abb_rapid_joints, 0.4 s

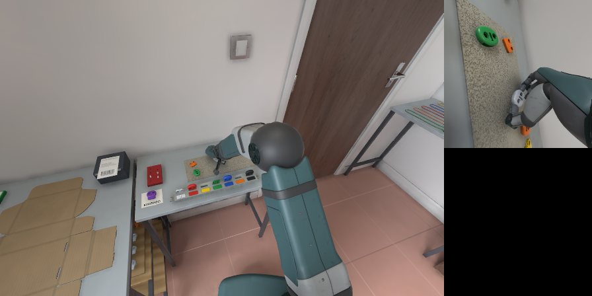R joints -27 41 99 -4 -38, 639 283 3, 36 -23 -90, 56 83 1, 21, tips 16 21 106, 17 71 107, 6 44 68. Torso joints 507. Base. Head 7 44. Camera 21 183 683, 71 9 -69, 12 -99 0
MoveAbsJ [-26.8,40.8,98.7,-3.6,-37.8], vmax, fine, tool0;
g_MoveTo 21.1;
Set_thumb [16.1,21.4,106.5];
Set_index [16.7,71.4,107.3];
Set_middle [6.4,43.7,67.5];
Set_torso [507.2];
Set_base [0.0,0.0,0.0];
Set_head [7.1,43.9];

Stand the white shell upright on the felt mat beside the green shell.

MoveAbsJ [-28.1,40.7,106.4,-21.8,-58.1], vmax, fine, tool0;
g_MoveTo 17.7;
Set_thumb [16.3,22.6,105.7];
Set_index [16.8,69.4,106.7];
Set_middle [6.4,43.6,67.3];
